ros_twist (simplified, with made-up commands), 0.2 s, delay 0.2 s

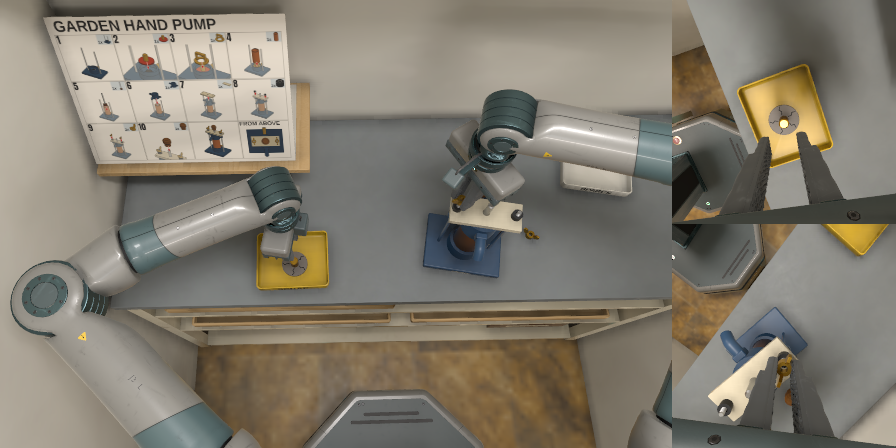R 574 -75 1059, 0 0 -100, 86 51 0, 16. L 530 253 936, 0 0 -100, 98 -18 0, 32. Base. Camera 208 165 1916, 35 -1 -94, -2 -100 0

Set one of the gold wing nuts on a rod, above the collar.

right_twist: {linear: {x: 0.001, y: -0.001, z: -0.017}, angular: {x: 0.00, y: 0.00, z: 0.00}}
right_gripper: {position: 0.008}
left_twist: {linear: {x: 0.000, y: 0.000, z: 0.000}, angular: {x: 0.00, y: 0.00, z: 0.00}}
left_gripper: {position: 0.032}
cmd_vel: {linear: {x: 0.000, y: 0.000}, angular: {z: 0.00}}
